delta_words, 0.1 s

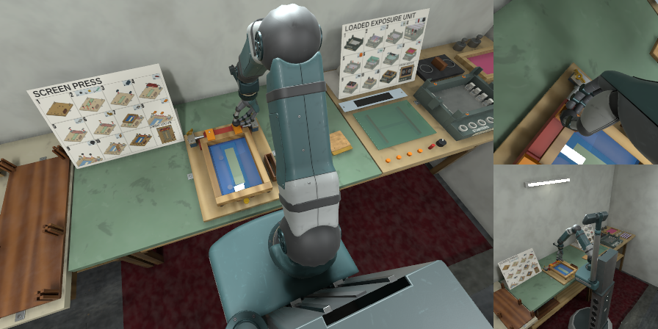R -33 694 602, -58 80 -17, 76 60 23, 13, tips 15 34 123, 24 61 126, 6 64 125. Base. Camera 766, 0 87 50, 100 0 0

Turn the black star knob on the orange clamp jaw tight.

R left 3 down 1 near 5 cw 27 close 13t500500500i499498500m500494498 B500500500
